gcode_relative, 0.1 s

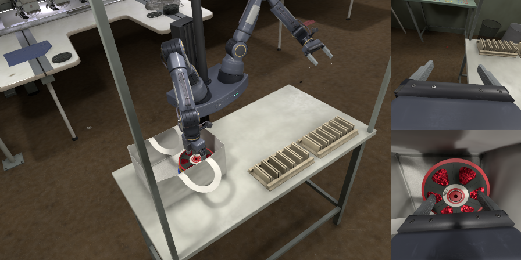R 433 -494 76, 1 0 -100, 100 -8 1, 103. L 486 451 175, 87 -16 -47, -18 -98 0, 110. Base. Camera 1232 -1085 1051, -62 47 -63, 67 73 -11

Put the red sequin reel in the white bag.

T1 G91 G1 X0.1 Y-0.2 Z5.0
